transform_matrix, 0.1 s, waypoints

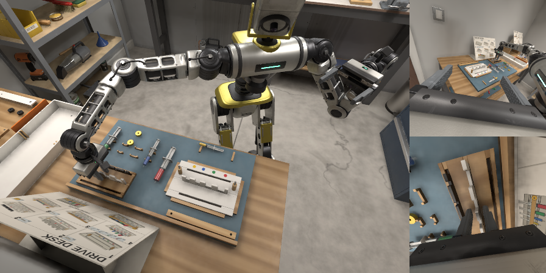R 284 -679 56, 0 0 -100, 87 -50 0, 24. L 299 147 326, 34 -92 -17, -94 -34 0, 110. Base. Camera 737 -377 771, -60 12 -79, 20 98 -1
right matrix: 0.498 0.867 0.001 0.284 0.867 -0.498 0.002 -0.679 0.002 -0.001 -1.000 0.056; gripper: 0.024
left matrix: 0.060 -0.939 0.338 0.299 -0.163 -0.343 -0.925 0.147 0.985 0.001 -0.174 0.326; gripper: 0.110
base: 0.000 0.000 0.000

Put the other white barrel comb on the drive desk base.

right matrix: 0.509 0.861 0.005 0.284 0.861 -0.509 0.002 -0.679 0.004 0.003 -1.000 0.053; gripper: 0.000
